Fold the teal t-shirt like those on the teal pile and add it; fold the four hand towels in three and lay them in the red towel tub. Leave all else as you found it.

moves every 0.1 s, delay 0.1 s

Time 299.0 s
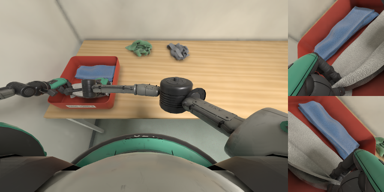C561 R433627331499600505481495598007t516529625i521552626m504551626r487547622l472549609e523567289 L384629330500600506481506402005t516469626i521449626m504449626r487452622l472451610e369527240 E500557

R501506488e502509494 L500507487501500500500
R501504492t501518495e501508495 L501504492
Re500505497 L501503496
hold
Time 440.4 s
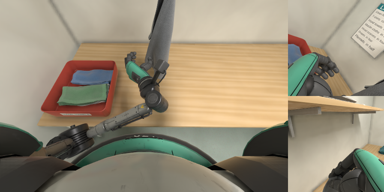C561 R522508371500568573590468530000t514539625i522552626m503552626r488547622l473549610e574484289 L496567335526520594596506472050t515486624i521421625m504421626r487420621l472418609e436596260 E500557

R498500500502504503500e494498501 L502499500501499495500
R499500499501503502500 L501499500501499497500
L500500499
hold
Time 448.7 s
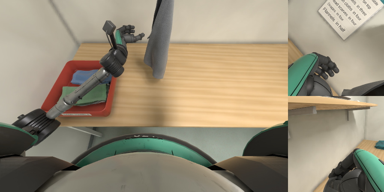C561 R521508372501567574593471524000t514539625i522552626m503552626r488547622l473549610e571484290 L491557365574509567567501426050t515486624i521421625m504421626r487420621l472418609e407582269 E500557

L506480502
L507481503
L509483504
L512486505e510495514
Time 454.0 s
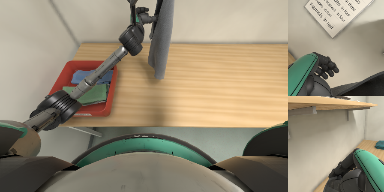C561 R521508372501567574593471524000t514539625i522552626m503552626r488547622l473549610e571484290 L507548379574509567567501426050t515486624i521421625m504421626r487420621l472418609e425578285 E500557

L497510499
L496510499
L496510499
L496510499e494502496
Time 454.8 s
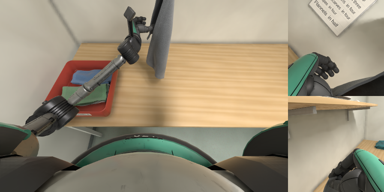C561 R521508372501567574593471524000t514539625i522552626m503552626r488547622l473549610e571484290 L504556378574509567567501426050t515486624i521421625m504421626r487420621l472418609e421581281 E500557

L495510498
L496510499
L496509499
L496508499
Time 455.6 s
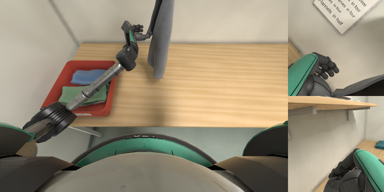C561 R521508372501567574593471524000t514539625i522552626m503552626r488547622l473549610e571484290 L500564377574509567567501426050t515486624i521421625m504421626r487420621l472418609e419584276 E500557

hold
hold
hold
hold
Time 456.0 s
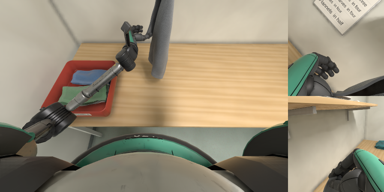C561 R521508372501567574593471524000t514539625i522552626m503552626r488547622l473549610e571484290 L500564377574509567567501426050t515486624i521421625m504421626r487420621l472418609e419584276 E500557

hold
hold
hold
hold
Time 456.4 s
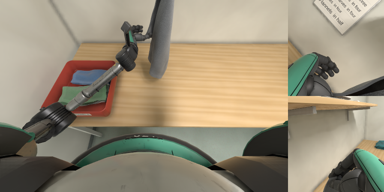C561 R521508372501567574593471524000t514539625i522552626m503552626r488547622l473549610e571484290 L500564377574509567567501426050t515486624i521421625m504421626r487420621l472418609e419584276 E500557

hold
hold
L501499499t500499500i500501500m500502500r500501500l500501500
L502499499t500495500i500505500m500505500r500505500l500505500e499498502
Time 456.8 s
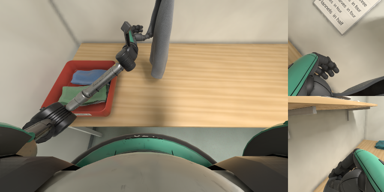C561 R521508372501567574593471524000t514539625i522552626m503552626r488547622l473549610e571484290 L500564377574509567567501426050t515486624i521421625m504421626r487420621l472418609e419584276 E500557

L503500498m500505500
L503500499t500495500i500505500m500505500r500505500l500505500
L503500498t500496500i500505500m500505500r500505500l500505500
L503500499t500497500i500505500m500505500r500505500l500505500
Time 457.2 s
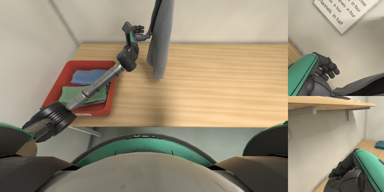C561 R521508372501567574593471524000t514539625i522552626m503552626r488547622l473549610e571484290 L501563377574509567567501426039t515481624i521426625m504427626r487425622l472423609e419584277 E500557

L502500498t500497500i500505500m500506500r500505500l500505500
L502500498t500497500i500505500m500506500r500505500l500505500
L502500498t500496500i500505500m500506500r500505500l500505500
L502500498t500496500i500505500m500506500r500505500l500505500
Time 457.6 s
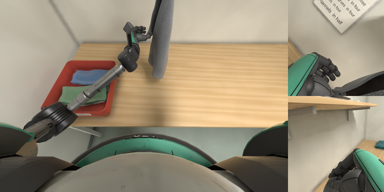C561 R521508372501567574593471524000t514539625i522552626m503552626r488547622l473549610e571484290 L502564376574509567567501426030t515478624i521432625m504433626r487431622l472429609e420584276 E500557

L502499498t500496500i500505500m500506500r500505500l500505500
L502499497t500496500i500505500m500506500r500505500l500505500
Lt500496500i500505500m500506500r500505500l500505500
L501500498t499496500i500505500m500506500r500505500l500505500
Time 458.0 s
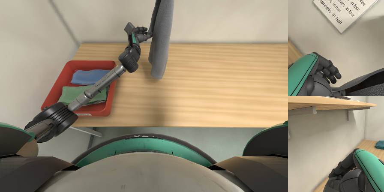C561 R521508372501567574593471524000t514539625i522552626m503552626r488547622l473549610e571484290 L503564375574509567567501426017t516473624i521439625m504441626r487438622l472436609e420584276 E500557

L502500498t499496500i500505500m500506499r500505500l500505500
L502500498t500495500i500506500m500506499r500505500l501505500
L501499498t500495500i500506500m500505500r500505500l501505500
Lt500495500i500506500m500505500r500505500l500505500
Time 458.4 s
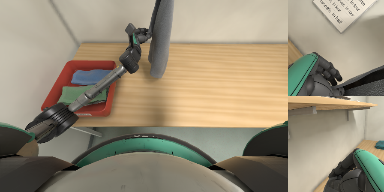C561 R521508372501567574593471524000t514539625i522552626m503552626r488547622l473549610e571484290 L504564375574509567567501426007t515468624i521444626m504448625r487444622l472442609e421585276 E500557

Lt500495500i500506499m500504500r500505500l500505500
L500500500t500494500i500506499r500506500l500505500
Lt500492499l500505500
Lt500492498i499505498m500503498
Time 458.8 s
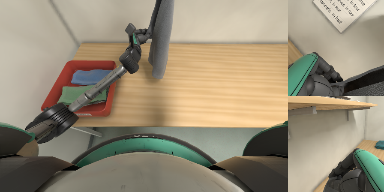C561 R521508372501567574593471524000t514539625i522552626m503552626r488547622l473549610e571484290 L504564374574509567567501426001t515466625i521449626m504451626r487450622l472448609e421585276 E500557

Lt501486495i499508497m500505497
Lt502481493i499510496m500507496
Lt502480493
Lm501506497
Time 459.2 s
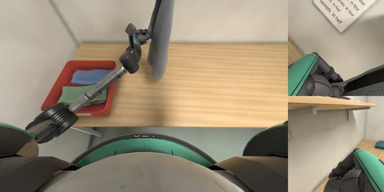C561 R521508372501567574593471524000t514539625i522552626m503552626r488547622l473549610e571484290 L504564374574509567567501426000t514466625i522452625m503451626r487453622l472451609e421585276 E500557

hold
hold
hold
hold
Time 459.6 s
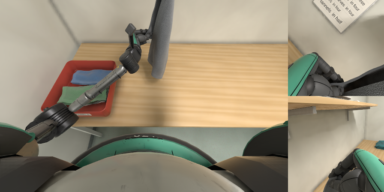C561 R521508372501567574593471524000t514539625i522552626m503552626r488547622l473549610e571484290 L504564374574509567567501426000t514466625i522452625m504451626r487453622l472451609e421585276 E500557

hold
hold
hold
hold
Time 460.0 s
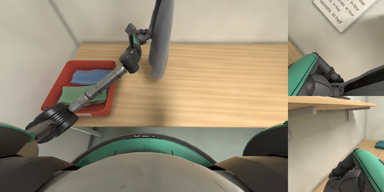C561 R521508372501567574593471524000t514539625i522552626m503552626r488547622l473549610e571484290 L504564374574509567567501426000t514466625i522452625m504451626r487453622l472451609e421585276 E500557

hold
hold
hold
hold
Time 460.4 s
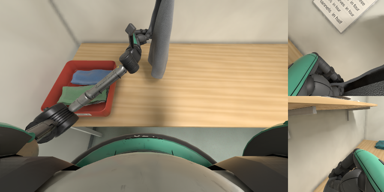C561 R521508372501567574593471524000t514539625i522552626m503552626r488547622l473549610e571484290 L504564374574509567567501426000t514466625i522452625m504451626r487453622l472451609e421585276 E500557

hold
hold
hold
R500500500500499500500 L499499500500501501500
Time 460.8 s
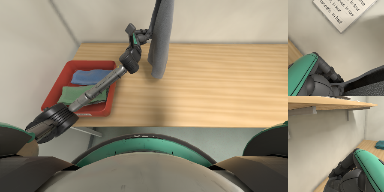C561 R521508372501567574593471524000t514539625i522552626m503552626r488547622l473549610e571484290 L504564374574509567567501426000t514466625i522452625m504451626r487453622l472451609e421585276 E500557

R501500501500498500500 L497497501500501502500
R503499502500495499500 L494494502500502505500
R504499503499493498500 L492492503499502508500
R505500504499492497500 L490491504499503510500
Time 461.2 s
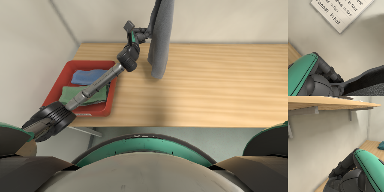C561 R521508372498567574591471529000t514539625i522552626m503552626r488547622l473549610e573484290 L502562375575513565565504424000t514466625i522452625m504451626r487453622l472451609e419583277 E500557

R506500506499491497500 L489490505499503511500e481481510
R506500506499490498500 L488489505499503511500
R506500506499490498500 L488488505499504511500
R506501506499490497500 L489489505499504512500
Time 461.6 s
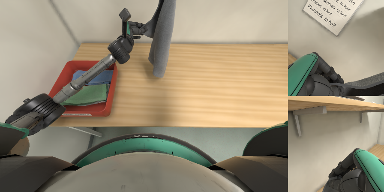C561 R523508375491569572585468541000t514539625i522552626m504552626r488547622l473549610e579486288 L497559377575526562561512421000t514466625i522452625m504451626r487453622l472451609e412576281 E500557

R506501506499491497500 L490488505499504512500
R506501507500491497500e514502493 L490488506499503512500
R506501507500490497500 L490487506499503511500
R506501507499490497500 L491488506499504511500
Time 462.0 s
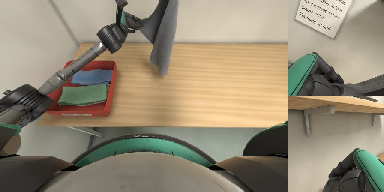C561 R526509378484570570577465553000t514539625i522552626m504552626r488547622l473549610e585487286 L493555379572539557553521418000t514466625i522452625m504451626r487453622l472451609e406568284 E500557

R506501507499490498500 L492487506499504512500
R506501507499491498500 L493487506499503512500
R506501507499491497500 L493487506499503512500e493478508
R506501507499490497500 L493487506499504511500e494478507
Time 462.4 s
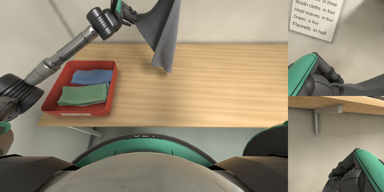C561 R528510381477572565566463565000t514539625i522552626m504552626r488547622l473549610e592490284 L489550382567553552544529415000t514466625i522453625m504451626r487453622l472451609e402558288 E500557

R506502508499490497500 L493486507499504511500e496479507
R506502508499490498500 L494487506499503512500e498481507
R506503508500490498500 L495487507500503512500e499482507
R506503508500491497500 L496486507500504511500
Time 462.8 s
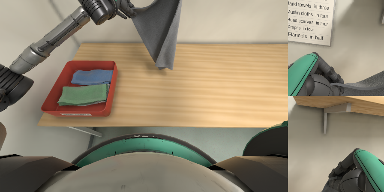C561 R530511384471574561556462573000t515539625i522552626m504552626r488547622l473549610e595492282 L486545385560563549535534413000t514466625i522453625m504451626r487453622l472451609e401551291 E500557

R505504509499491497500 L496486507499504511500
R505504509499490497500 L496485507499503512500
R505504509499490497500 L496485507499503512500
R506505509499490498500 L496485508499503511500
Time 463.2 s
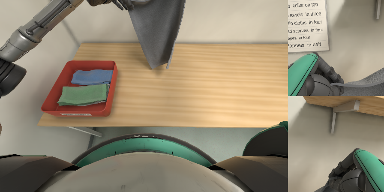C561 R532513387467576556543460581000t515539625i522552626m504552626r488547622l473549610e599495282 L484540388551573545524538411000t514466625i522453625m504452626r487453622l472451609e401544294 E500557

R506506509499491498500 L496485508499503511500
R505506510500491497500 L497485508499504512500
R505506510500490497500 L497485508499504512500
R505508510499490497500e501503501 L497484508500503511500
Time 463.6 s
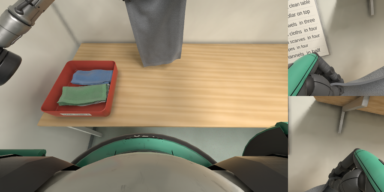C561 R534515391462578550530460586000t515539625i522552626m504552626r488547622l473549610e600498282 L482534391541581542513540409000t515466625i522453625m504452626r487453622l472451609e404537297 E500557

R505508510499490497500 L498484508500503511500
R505507510499491498500 L498484508499503512500
R505508510499491498500 L499484508499503511500
R505508510499491497500 L499485508499503510500
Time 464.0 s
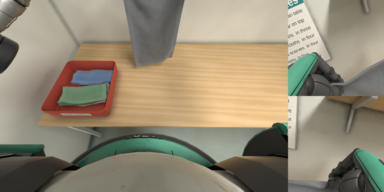C561 R536520396458581542515461591000t515539625i522552626m504552626r488547622l473549610e600501283 L481527395527588539501540408000t515466625i522453625m504452626r487453622l472451609e410528301 E500557

R504506509500492497500 L499487507500503509500
R503504506500495498500 L499491505500502507500
R502503503500497499500 L498494503500501504500
R502501501
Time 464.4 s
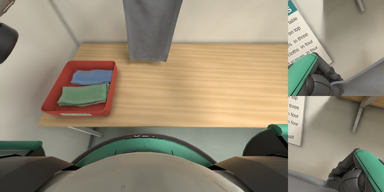C561 R537522399457582538506461592000t515539625i522552626m504552626r488547622l473549610e599503285 L481524398520591537493539408000t515466625i522452625m504452626r487453622l472451609e414524302 E500557

hold
hold
hold
hold
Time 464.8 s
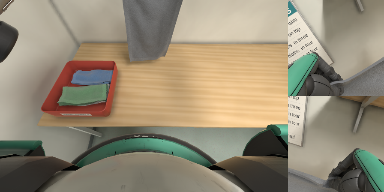C561 R537522399457582538505461592000t515539625i522552626m504552626r488547622l473549610e599503286 L481523398519591537493539408000t515466625i522452625m504452626r487453622l472451609e414524302 E500557

hold
hold
hold
hold
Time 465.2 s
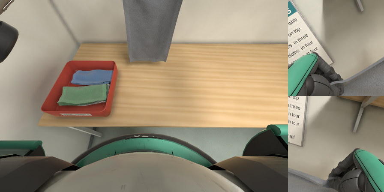C561 R537522399457582538505461592000t515539625i522552626m504552626r488547622l473549610e599503285 L481523398519591537493539408000t515466625i522452625m504452626r487453622l472451609e414524302 E500557

R502503500 L498503500
R502507499500501498500 L498507500500499501500
R502515498500501496500 L498515499
R501521497499500495500e501500499 L498521497500500502500e492506497
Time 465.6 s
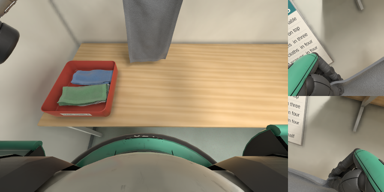C561 R537524399458582538505460592000t515539625i522552626m504552626r488547622l473549610e600504285 L480525398518591538493539408000t515466625i522452625m504452626r487453622l472451609e414525302 E500557

R501527494499500496500 L498526494500500502500
R501528490499500496500 L497528491499500502500
R502527484498500497500 L498528485498500501500
R503525480497499499500 L498525481497500500500
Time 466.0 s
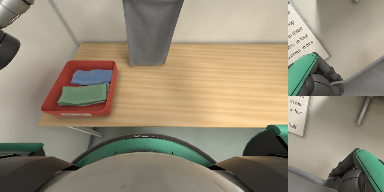C561 R537535396462585537502461592000t515539625i522552626m504552626r488547622l473549610e601505285 L480536395516592537492538408000t515466625i522452625m504452626r487453622l472451609e410528301 E500557

R503524477497499500500 L498524478497500500500
R502524476497499499500 L498524477497500500500
R502523476497499499500e513505487 L498523477497500500500
R502523476497499499500e512504487 L497522476497500500500
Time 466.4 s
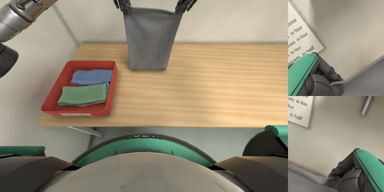C561 R537546386462587532500465594000t515539625i522552626m504552626r488547622l473549610e607509279 L480547385516593533491534406000t515466625i522452625m504452626r487453622l472451609e404534297 E500557

R502521475497499500500 L497522476497500500500
R502522475497500500500 L498522475497500500500e486506489
R502521475497500499500 L498522475497500500500
R502521475498499499500 L498521475497500500500
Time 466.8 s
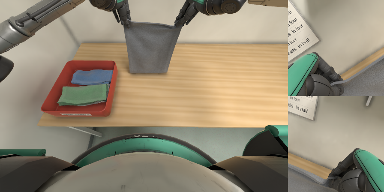C561 R537554377461587529500468595000t515539625i522552626m504552626r488547622l473549610e611511276 L480555376516594530491531405000t515466625i522452625m504452626r487453622l472451609e400537294 E500557

R502522475497499499500 L498522475497501500500
R502522475497499500500 L498522476497501500500
R502522475497499500500 L498522476497500500500
R502523475497499499500 L498522476496500500500
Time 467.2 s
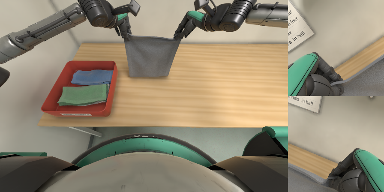C561 R537563366460588526498471596000t515539625i522552626m504552626r488547622l473549610e615515271 L480564366517595526490528404000t515466625i522452625m504452626r487453622l472451609e395540290 E500557

R501522475496499499500 L498522476496500500500
R501522475496499500500 L498523476496500500500
R502522476497499500500 L498522476497500500500e490504490
R502522476497499499500e505506488 L498522475497501500500
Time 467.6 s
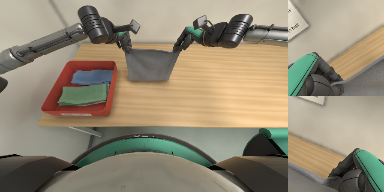C561 R537573355460589520496476597000t515539625i522552626m504552626r488547622l473549610e619521265 L480574354517596521489522403000t515466625i522452625m504452626r487453622l472451609e391544285 E500557

R502522475497499499500 L498522476496501500500
R501521476497499499500 L498522476496500500500
R501522476496499500500 L498523475496500500500
R502522476496499500500 L499522475496500500500
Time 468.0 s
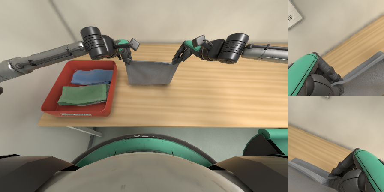C561 R537582345460590515494480598000t515539625i522552626m504552626r488547622l473549610e622524260 L480583344517597516488518402000t515466625i522452625m504452626r487453622l472451609e389546281 E500557

R502522475497499499500 L499522476496501500500
R502522475497499499500 L498523476497500500500
R502522476497499499500 L498523476497500500500
R501522476496499500500 L498522475496500500500
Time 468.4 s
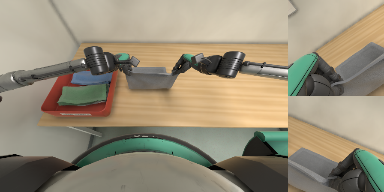C561 R537591335460591511492485598000t515539625i522552626m504552626r488547622l473549610e623527255 L480592334517598511488513402000t515466625i522452625m504452626r487453622l472451609e387549278 E500557

R501522476496499500500 L498522476496501500500
R502521476497499499500 L499522476496501500500
R502519478497499499500 L499520478497500500500e496503492
R502517481497499499500e501508490 L498517481497500500500
